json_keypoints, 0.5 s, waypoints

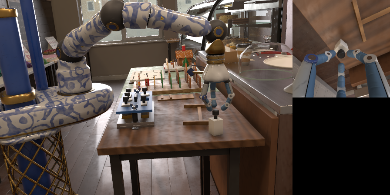R 432 -459 108, 0 0 -100, 100 0 0, 34, tips 0 -25 147, 21 12 147, -22 13 146. Base. Camera -173 -1152 411, 42 86 -27, 89 -46 -7
{"arm": {"points": [432.5, -459.0, 227.7, 405.4, -459.2, 107.8, 459.4, -459.1, 107.7], "thumb": [0.0, -24.6, 147.0], "index": [21.4, 12.4, 146.7], "middle": [-22.3, 12.9, 146.3]}, "base": [0.0, 0.0, 0.000]}

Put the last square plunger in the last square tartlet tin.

{"arm": {"points": [432.7, -459.2, 210.0, 420.5, -459.3, 90.0, 445.0, -459.3, 90.0], "thumb": [0.0, -12.8, 146.5], "index": [12.1, 6.9, 146.3], "middle": [-14.8, 9.1, 146.4]}, "base": [-0.1, 0.1, 0.000]}
